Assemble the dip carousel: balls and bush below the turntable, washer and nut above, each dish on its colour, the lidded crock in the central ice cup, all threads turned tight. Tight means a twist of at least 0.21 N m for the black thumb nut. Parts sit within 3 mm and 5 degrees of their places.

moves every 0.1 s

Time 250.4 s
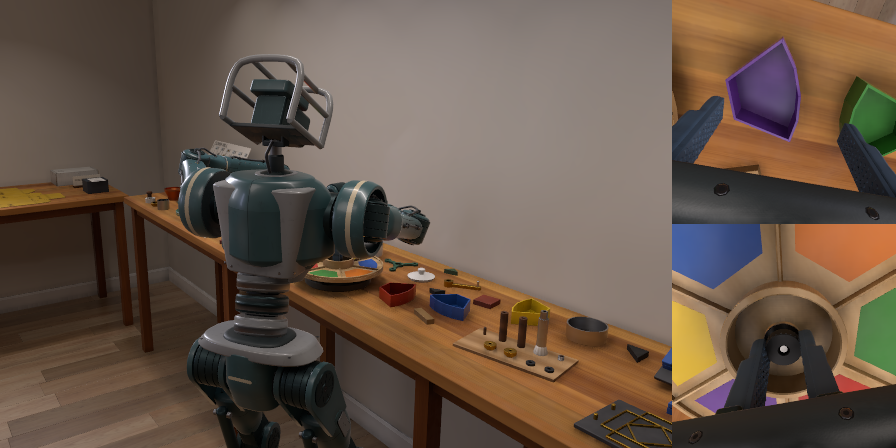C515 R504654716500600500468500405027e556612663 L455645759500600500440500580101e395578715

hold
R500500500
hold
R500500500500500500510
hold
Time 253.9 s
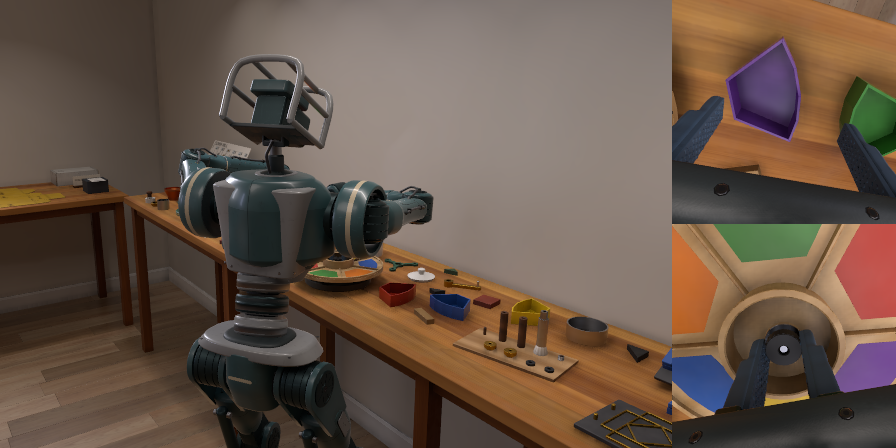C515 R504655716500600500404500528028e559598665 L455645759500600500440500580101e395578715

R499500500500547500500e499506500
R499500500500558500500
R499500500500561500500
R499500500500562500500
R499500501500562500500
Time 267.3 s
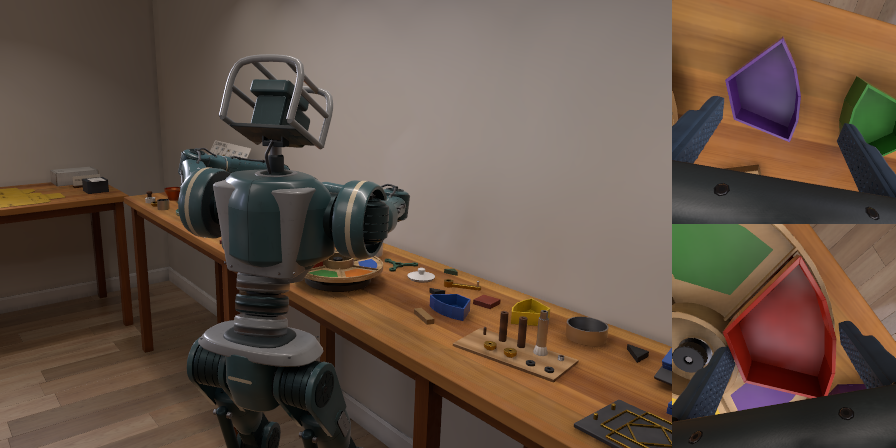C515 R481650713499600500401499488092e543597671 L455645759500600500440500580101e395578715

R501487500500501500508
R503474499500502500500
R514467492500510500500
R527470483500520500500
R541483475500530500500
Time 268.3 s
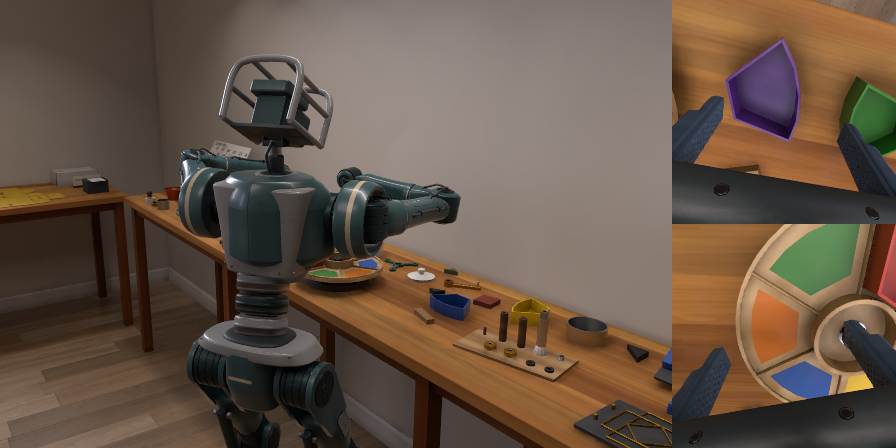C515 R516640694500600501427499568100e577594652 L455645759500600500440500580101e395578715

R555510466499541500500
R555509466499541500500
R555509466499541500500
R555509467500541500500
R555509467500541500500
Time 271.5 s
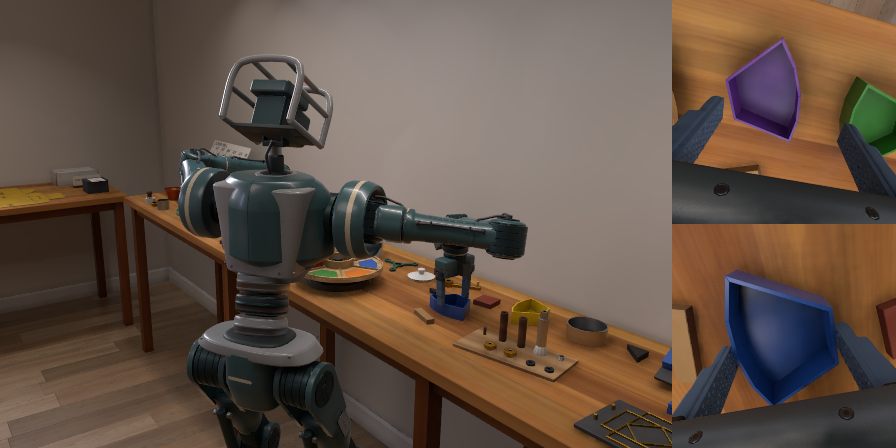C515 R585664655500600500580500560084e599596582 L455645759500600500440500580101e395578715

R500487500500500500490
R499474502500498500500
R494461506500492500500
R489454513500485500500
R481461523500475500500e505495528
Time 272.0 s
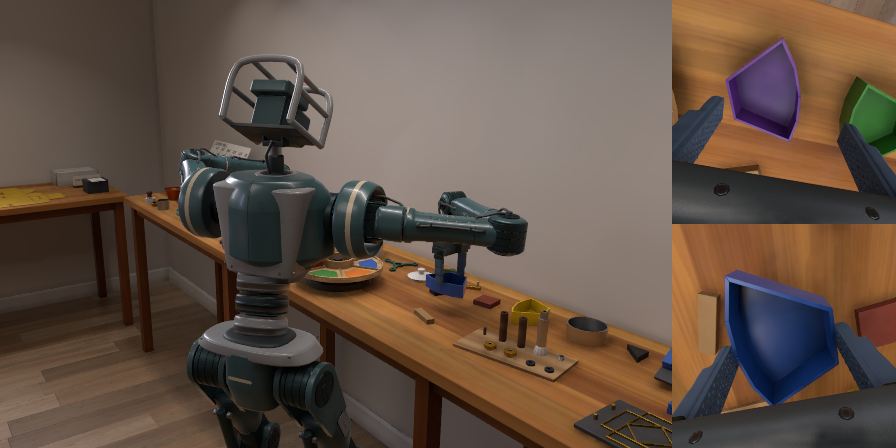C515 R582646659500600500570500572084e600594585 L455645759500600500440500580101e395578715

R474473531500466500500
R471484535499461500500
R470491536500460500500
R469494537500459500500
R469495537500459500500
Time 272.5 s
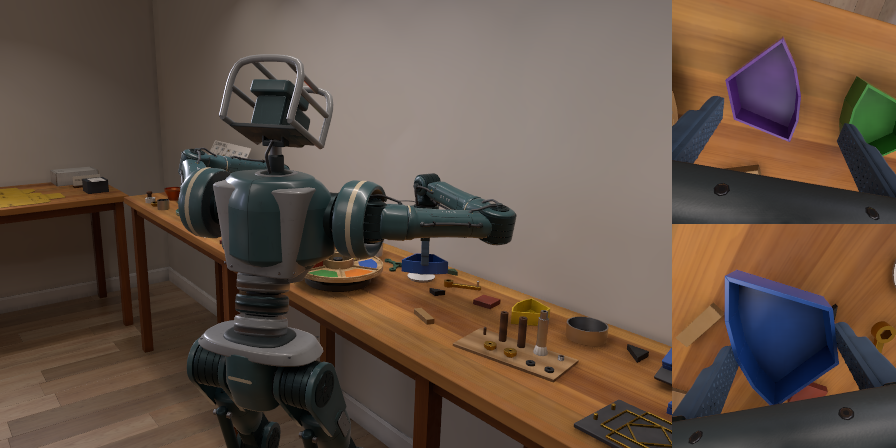C515 R567640675500600500512500599084e599595609 L455645759500600500440500580101e395578715

R469495537500458500500
R470494537500458501500
R470494537500459501500
R469494536500459500500
R469494536501459500500
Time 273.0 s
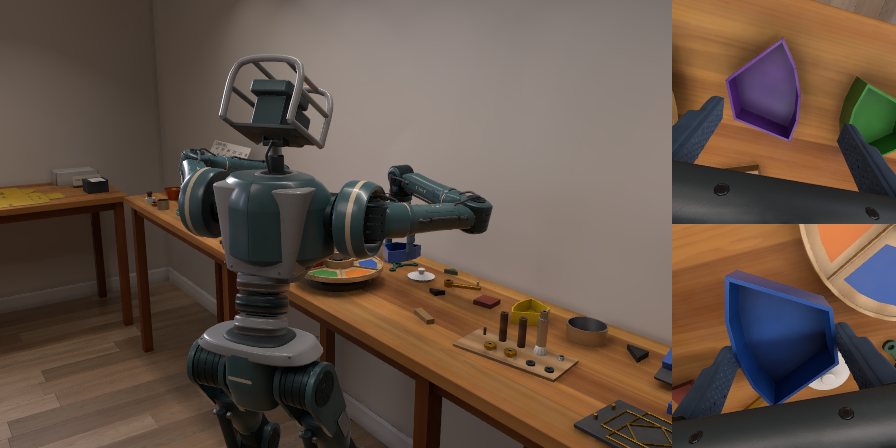C515 R548637696500600499434501575084e591595633 L455645759500600500440500580101e395578715

R470494536501459500500e477491539
R470494537500458500500
R470494537500459500500
R470495535501460500500
R473496532501463500500
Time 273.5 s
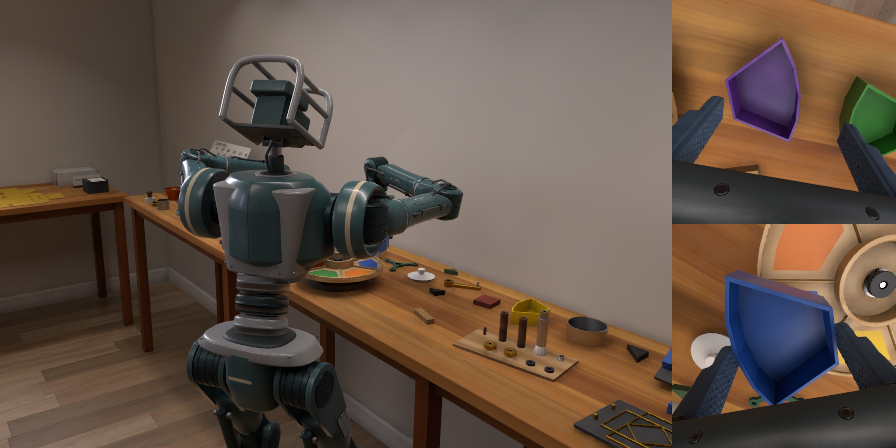C515 R533634713500600500401500517084e576591653 L455645759500600500440500580101e395578715

R480504523500473500500
R488512515500483500500
R495510507501492500500
hold
hold
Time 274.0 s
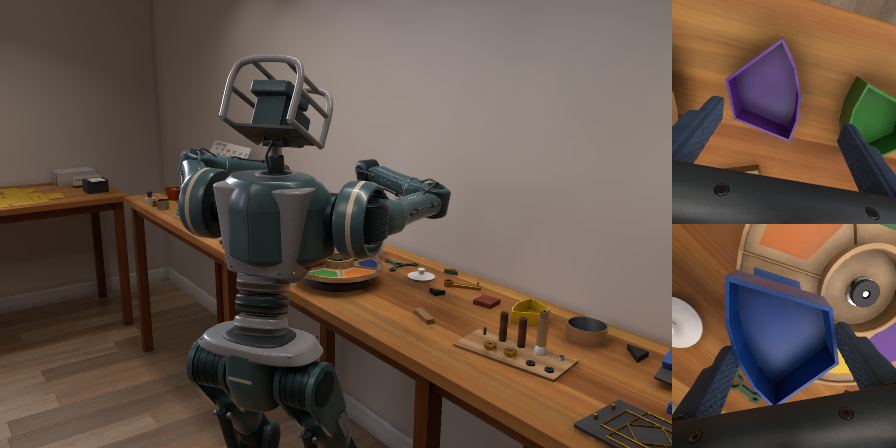C515 R527637720500600501401500488084e569592659 L455645759500600500440500580101e395578715

hold
R501508496499501501500
R501516493
R501521495
R500522498
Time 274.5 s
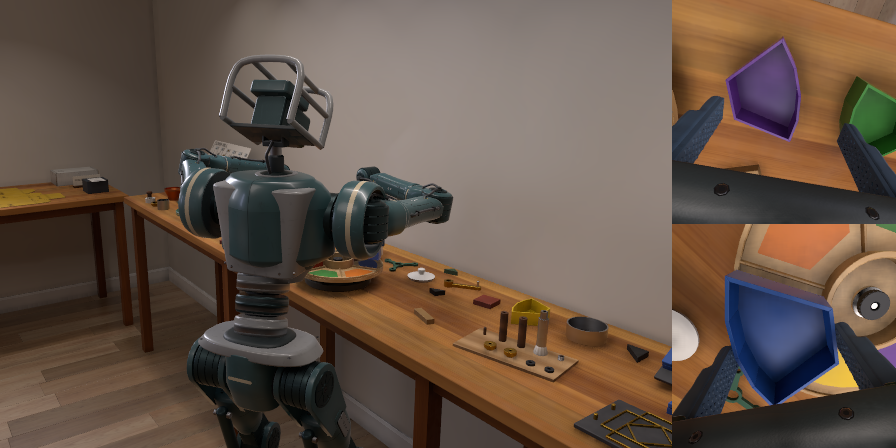C515 R527644718499600500401499489084e570595657 L455645759500600500440500580101e395578715

R500522499
R500519500
R500512500
R500504500500500500510
R500502500499500500508
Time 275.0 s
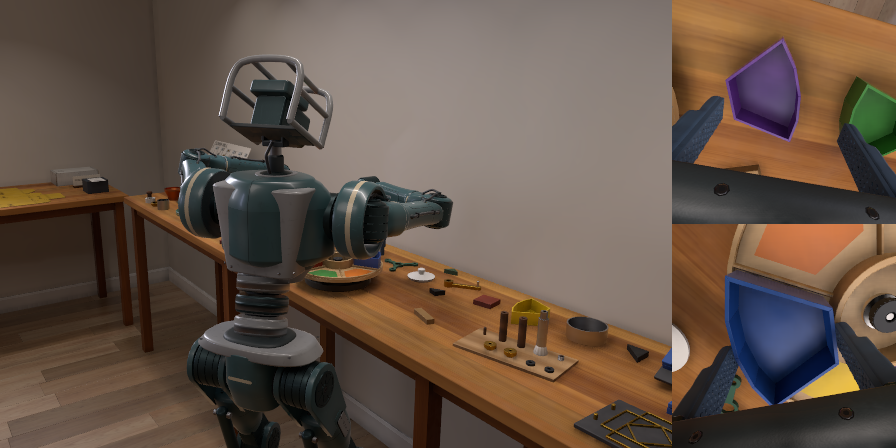C515 R527650718499600500401499489089e571598657 L455645759500600500440500580101e395578715

hold
R500500500
hold
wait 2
R501486500500500500508
R503473497500503500500
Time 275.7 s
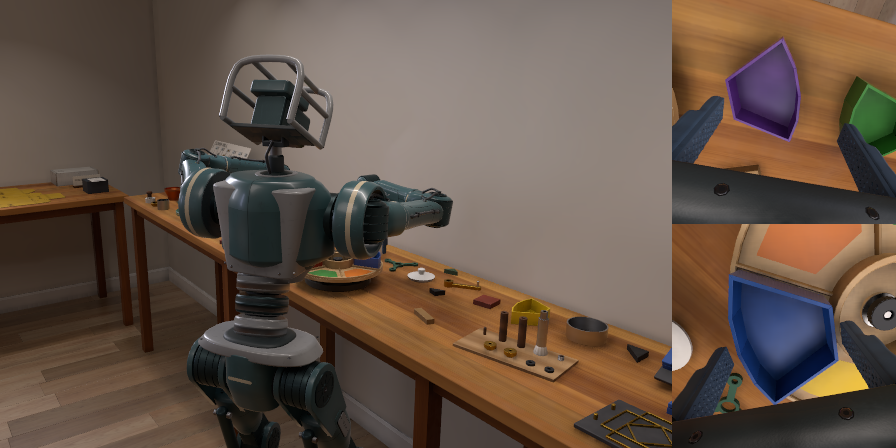C515 R528647718499600499401499489099e570598657 L455645759500600500440500580101e395578715

R514471489500516500500
R527479480500529500500
R537491473500538499500
R539502470500542500500
R540507469500544500500
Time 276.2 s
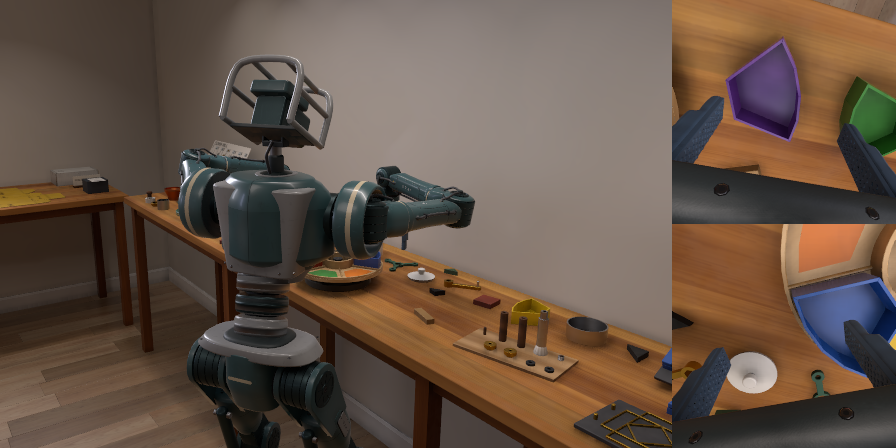C515 R544641707499600500412499548100e583595646 L455645759500600500440500580101e395578715

R541507470500544500500
R541507470499543500500
R540507470499543500500
R540506470500544500500
R540507470500544499500
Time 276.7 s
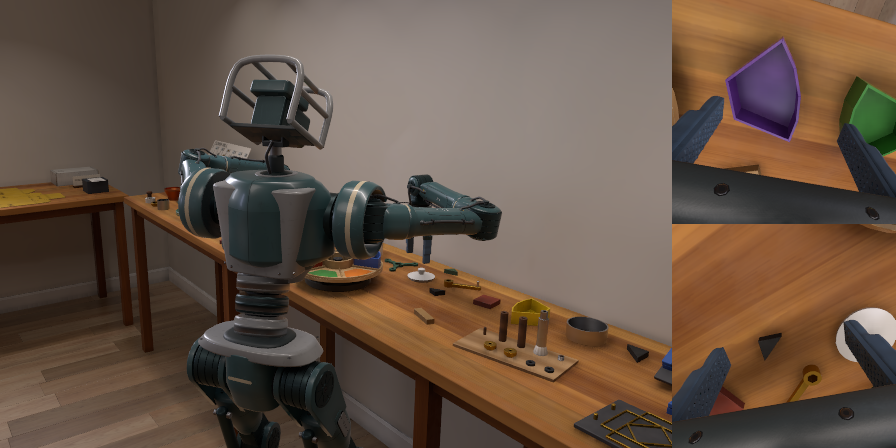C515 R566644691499600500474499596100e595597624 L455645759500600500440500580101e395578715

R541507470499543499500
R541507470499544500500
R541506470500544500500
R540507469500543500500
R540507469500543499500
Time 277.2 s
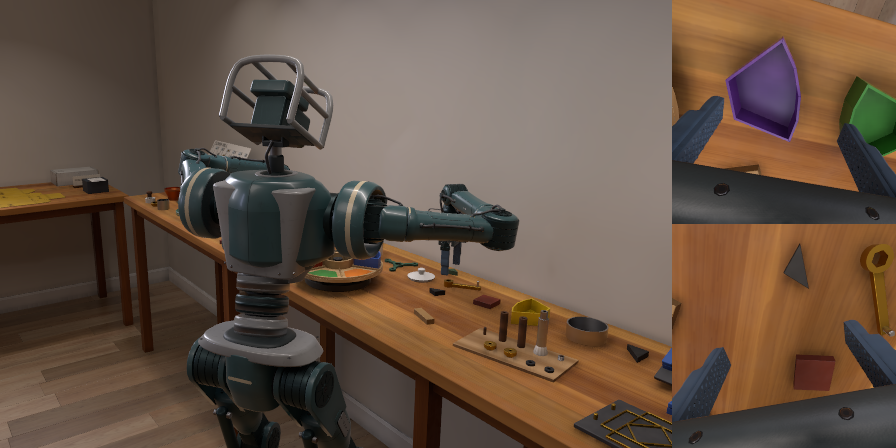C515 R588648675499600500551500586100e600597604 L455645759500600500440500580101e395578715

R540507470500544499500
R540506471500543500500
R541506470500543500500
R540507469500543500500
R540507469500543500500
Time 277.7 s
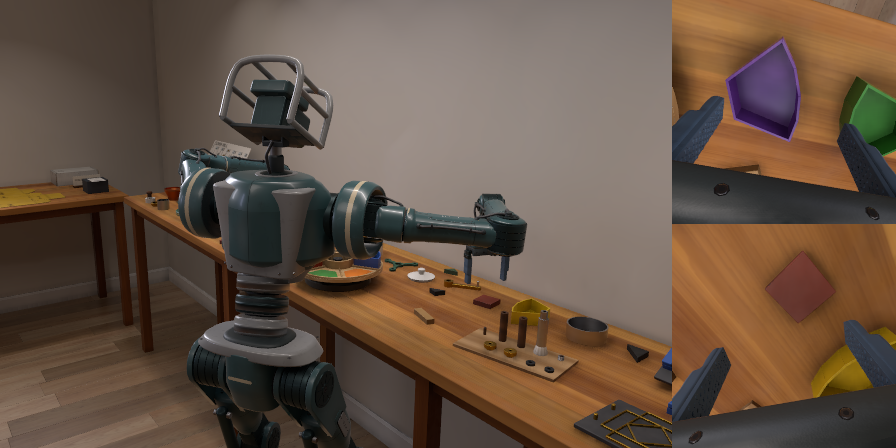C515 R610651660500600500597500523100e600595587 L455645759500600500440500580101e395578715

R540507470500544500500
R540506471500544500500
R539506471500542499500
R536506473500539499500
R529505478500531500500
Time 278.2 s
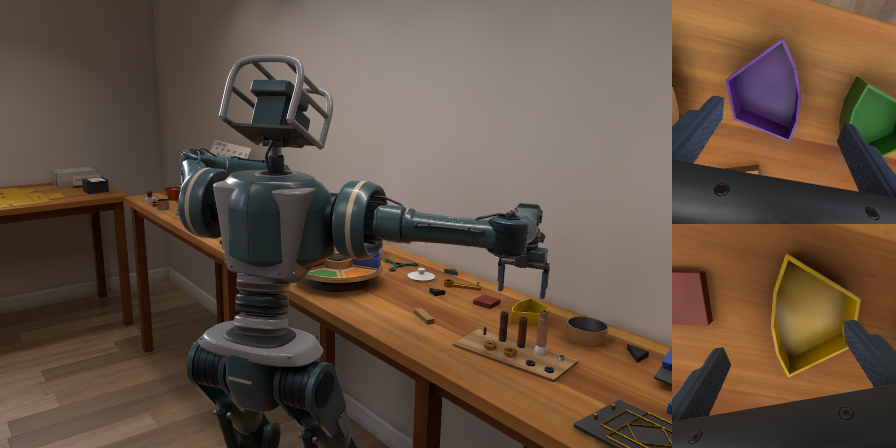C515 R631655646500600500586500449100e598594578 L455645759500600500440500580101e395578715

R521503485500522500500
R511502492500512500500
R503501497
hold
hold
R501509500499499499500
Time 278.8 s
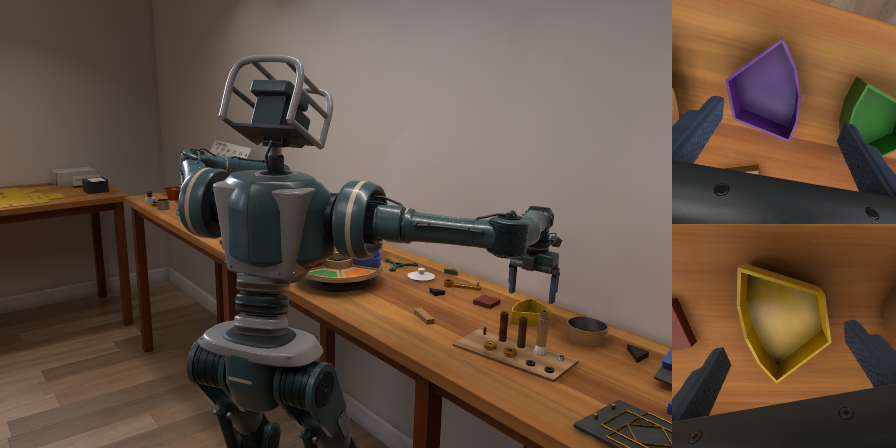C515 R635655643500600501577500436100e598594577 L455645759500600500440500580101e395578715

R501517500
R501521501
R501518501
R500511500
hold
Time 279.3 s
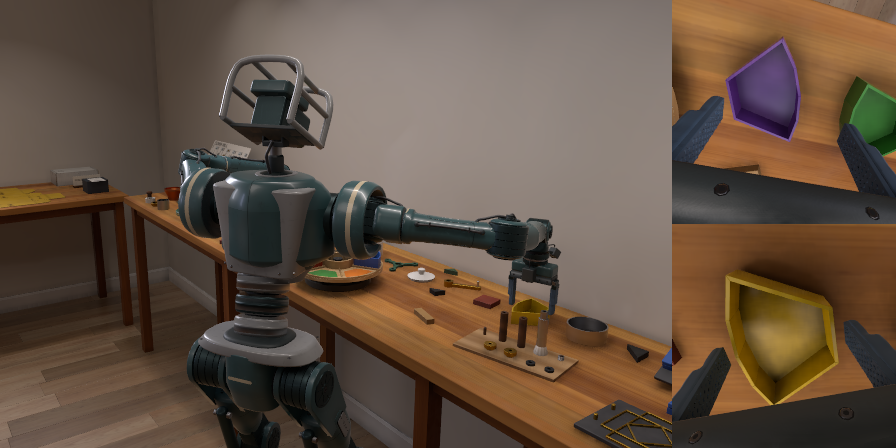C515 R636664643501600500578499437100e599595579 L455645759500600500440500580101e395578715

hold
R500500500
R500500500500500500460
R500500500500500500460
R500500500500500500460
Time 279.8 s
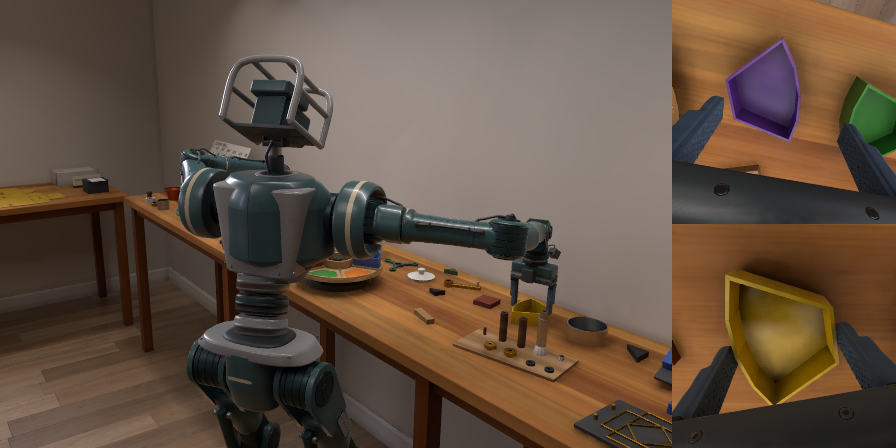C515 R636664643501600500578499437085e599595579 L455645759500600500440500580101e395578715

R500500500500500500460
R500500500500500500490
R500500500500500500490
R500498500500500500490
R499487501
R497473502
R490461508500503500500
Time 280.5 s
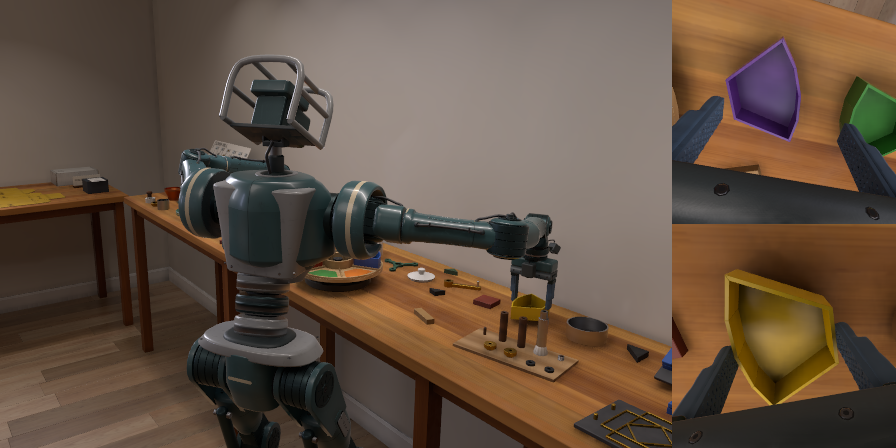C515 R636660643501600500578499437084e598594578 L455645759500600500440500580101e395578715

R480456516500506500500e502493503
R467465527500510500500e504494510
R456477536500513500500
R450488541499515501500
R447493544500517501500
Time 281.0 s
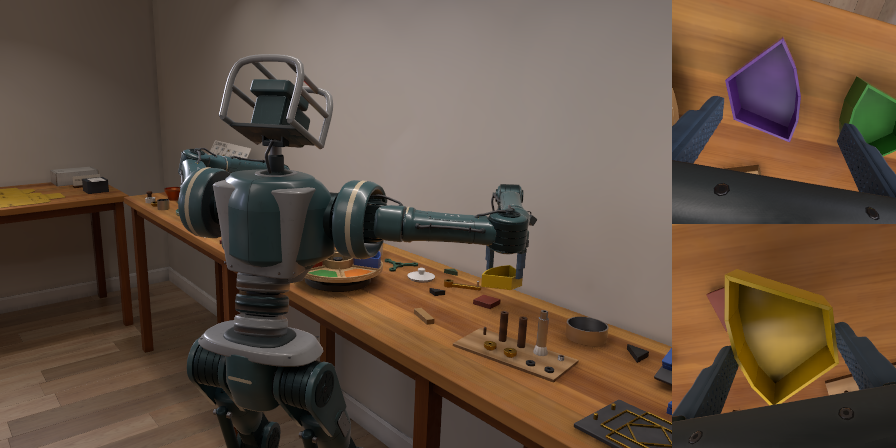C515 R619643655501600500566499425084e600593585 L455645759500600500440500580101e395578715

R446495545500517500500
R447495544500517500500
R447496543500517500500
R446496544501517500500
R446495544501517500500e493502552
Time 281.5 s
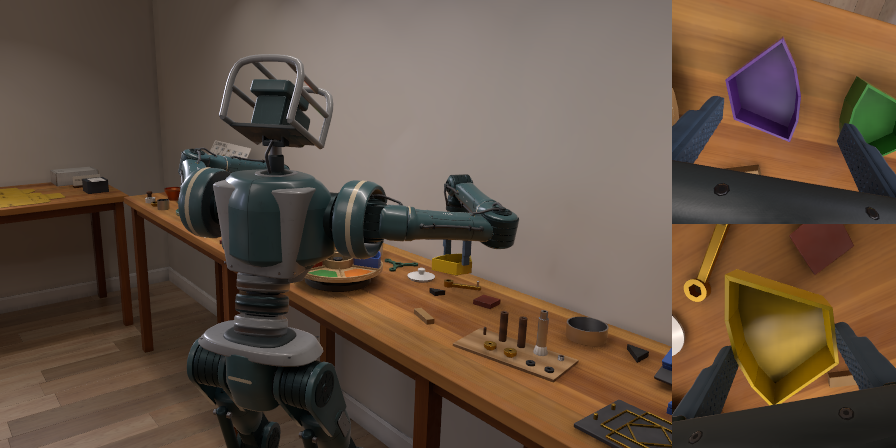C515 R590641678501600499540499409084e600596607 L455645759500600500440500580101e395578715

R447494544500517500500e489499554
R447495543500517500500e485499553
R447495544501517501500
R446495544501516501500
R446495544500516500500
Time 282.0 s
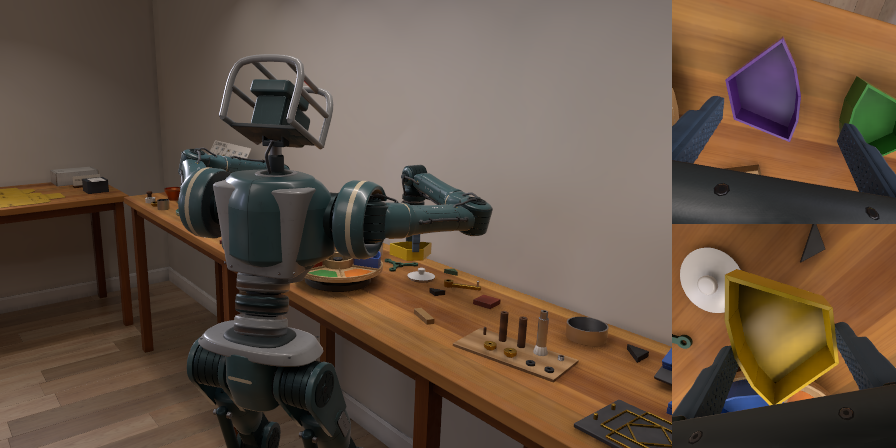C515 R558638703500600500508500400084e589596636 L455645759500600500440500580101e395578715

R446496544500517500500
R446495544501517500500
R446495543501517500500
R447495543501516500500
R449495542501516500500
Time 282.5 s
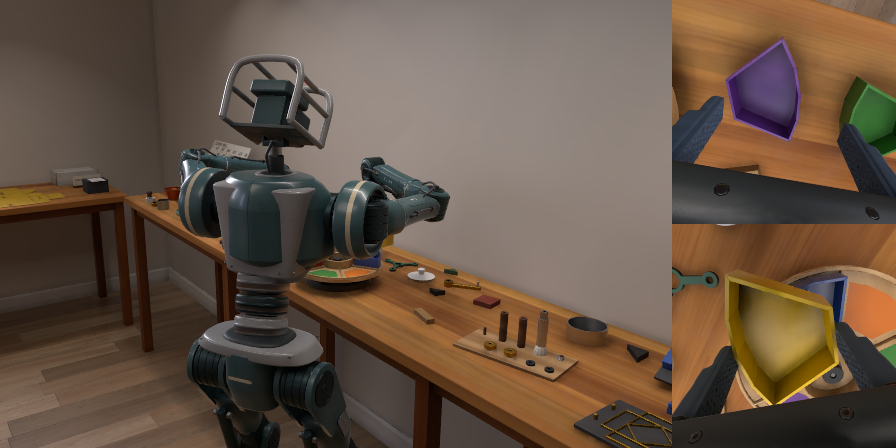C515 R528635725500600499477499403084e565593661 L455645759500600500440500580101e395578715

R452497539501515500500
R464504529501511500500
R479510518501507500500
R492509509
hold
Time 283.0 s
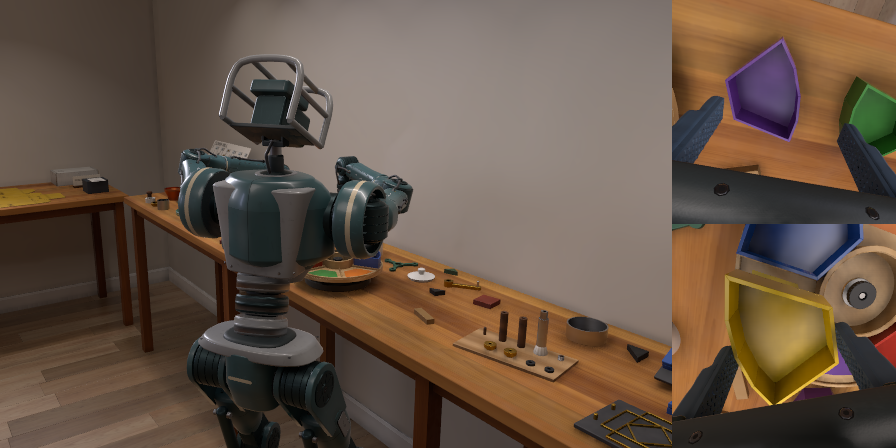C515 R512637738500600500460500408084e544592671 L455645759500600500440500580101e395578715

hold
hold
R505507499
R508514499499500500500
R507519499
R503520500
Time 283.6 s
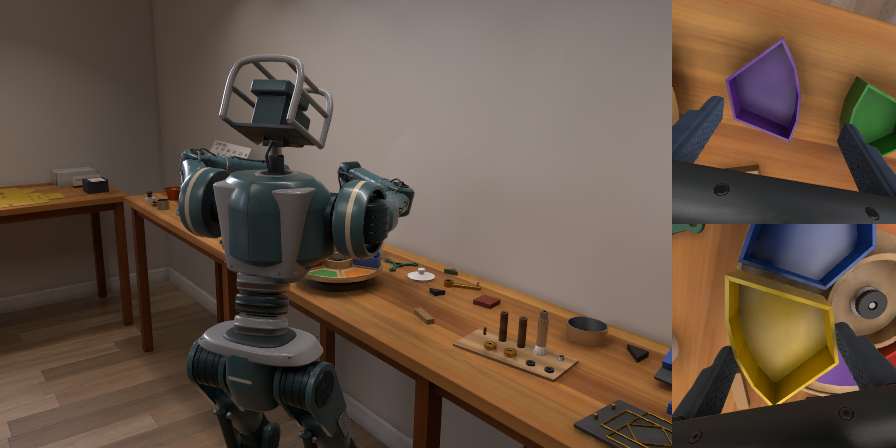C515 R514643737500600499461499408084e546594670 L455645759500600500440500580101e395578715

R500521500
R500519500
R500512500
R500504500500500500510
R500501500500500500508
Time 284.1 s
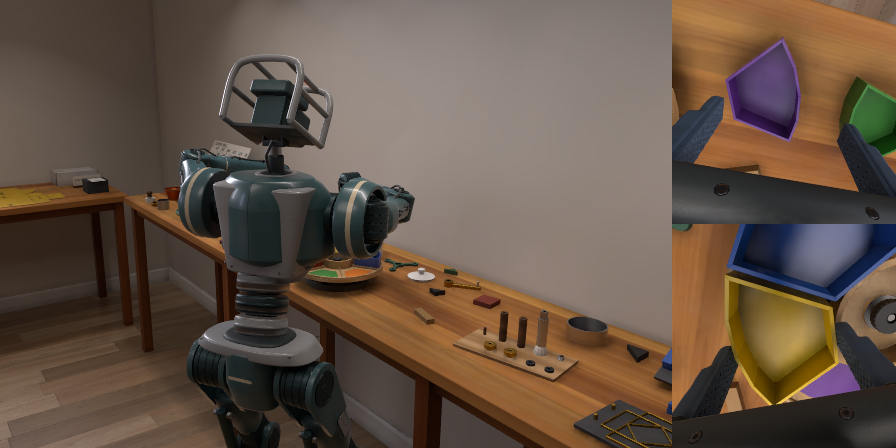C515 R514650737500600500461500408086e546598670 L455645759500600500440500580101e395578715

hold
hold
hold
hold
L504502498500493500500
L508506496500486500500
